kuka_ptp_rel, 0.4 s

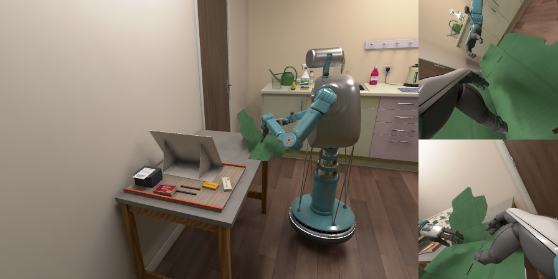R joints -6 48 -16 99 150 -32 -39, 408 -211 77, 7 97 -24, 99 -4 10, 54, tips 15 13 124, 21 81 125, 4 82 125. L joints 36 20 -44 105 46 -70 -44, 460 26 57, 30 0 -95, -4 100 -1, 91, tips 15 6 124, 21 -100 125, 4 -99 125. Torso joints 284. Base. Camera 131 1803 771, 37 -85 -37, -93 -37 -6

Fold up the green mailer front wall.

R: PTP_REL {A1 -9.96, A2 -15.40, A3 12.77, A4 1.14, A5 -8.10, A6 -7.00, A7 -10.95}
R: GRIP(54.1)
L: PTP_REL {A1 -1.99, A2 0.09, A3 -1.49, A4 -3.82, A5 0.61, A6 4.63, A7 -4.97}
